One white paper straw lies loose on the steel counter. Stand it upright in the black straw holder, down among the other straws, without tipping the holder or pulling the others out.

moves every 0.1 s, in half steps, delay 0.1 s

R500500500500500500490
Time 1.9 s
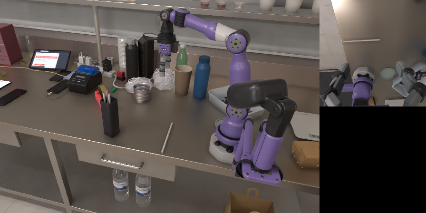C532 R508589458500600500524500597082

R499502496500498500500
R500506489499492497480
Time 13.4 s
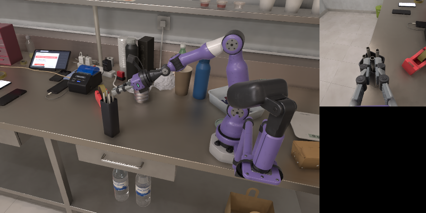C532 R461606445411545501501500600007

R500502500
hold
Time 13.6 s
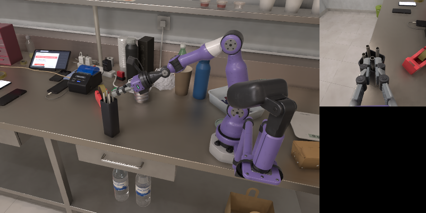C532 R461607445411545501501500600007

hold
R500500500500500500514
R500500500500500500510
hold
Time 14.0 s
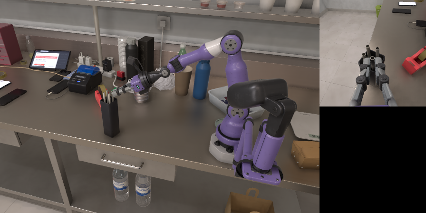C532 R461607445411545501501500600007

hold
hold
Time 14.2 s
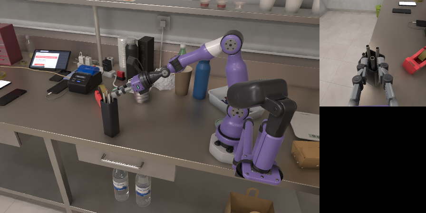C532 R461607445411545501501500600021

hold
R504498499
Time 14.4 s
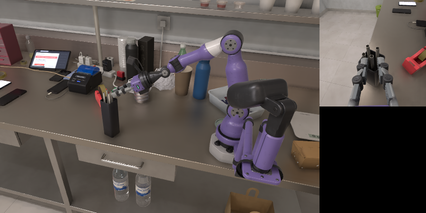C532 R461607445411545501501500600017

R513492498
R530484500500500500533
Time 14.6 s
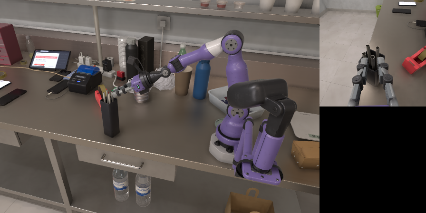C532 R462607445411545501501500600017

R547474500
R558464500
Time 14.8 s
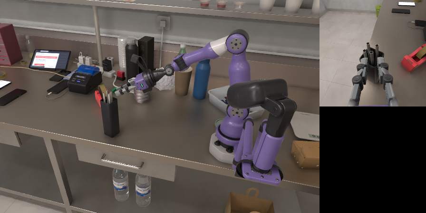C532 R466605445411545501501500600017

R566456499
R560460499
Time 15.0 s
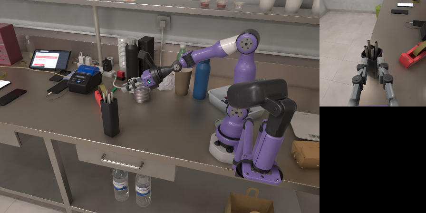C532 R473600445411545501501500600017

R543472499
R522484499
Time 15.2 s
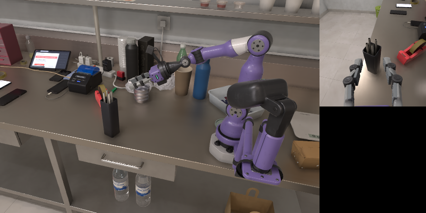C532 R480596445411545501501499600049

R508494501
hold
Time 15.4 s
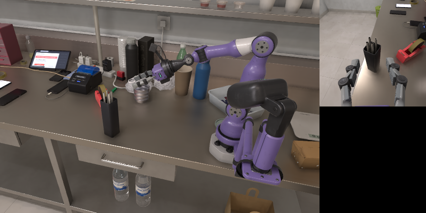C532 R481595445411545501501500600050

hold
hold
